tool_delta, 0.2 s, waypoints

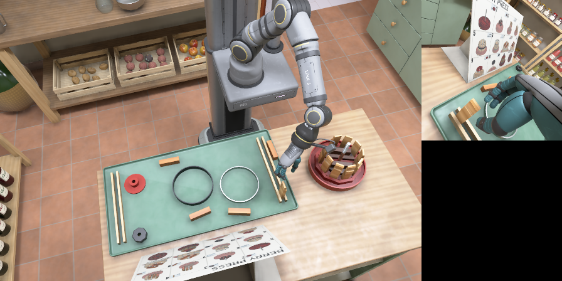R 198 978 464, 8 99 -13, -86 0 -51, 26, tips 12 20 104, 20 59 106, 5 58 105. Base. Camera 1128, -5 85 52, 100 5 0

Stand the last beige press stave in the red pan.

R510514509496501522499t500500500i500500500m500500500 B500500500
